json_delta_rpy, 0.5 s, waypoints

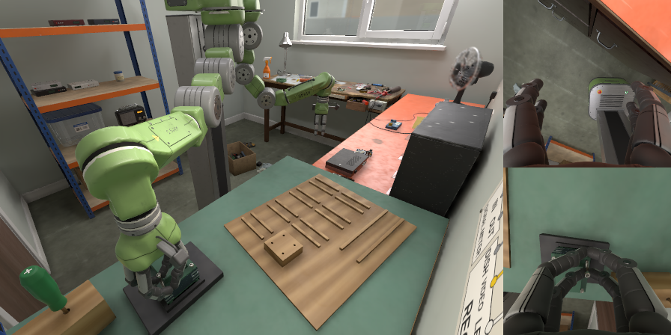R 128 -825 977, 0 0 -100, -38 -93 0, 0, tips 19 -6 146, 18 7 146, -18 8 146, -18 -8 146. L 449 251 846, 0 0 -100, 0 -100 0, 126, tips 18 74 147, 18 -74 147, -18 -74 147, -18 74 147. Base. Camera 349 -1036 1378, -19 82 -54, 98 21 -3

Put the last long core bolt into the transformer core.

{"right": {"position": {"x": -0.4, "y": 0.6, "z": -3.0}, "rotation": {"roll": 0.2, "pitch": 0.1, "yaw": 0.0}, "thumb": {"thumb_x": 0.0, "thumb_y": 2.7, "thumb_z": -1.2}, "index": {"index_x": 0.0, "index_y": -3.3, "index_z": -2.0}, "middle": {"middle_x": 0.0, "middle_y": -4.4, "middle_z": -1.9}, "ring": {"ring_x": 0.0, "ring_y": 4.4, "ring_z": -1.9}}, "left": {"position": {"x": -0.3, "y": 0.0, "z": 0.1}, "rotation": {"roll": -0.1, "pitch": -0.1, "yaw": 0.0}}, "base": {"forward": -0.2, "left": -0.2, "turn_left": 0.0}}
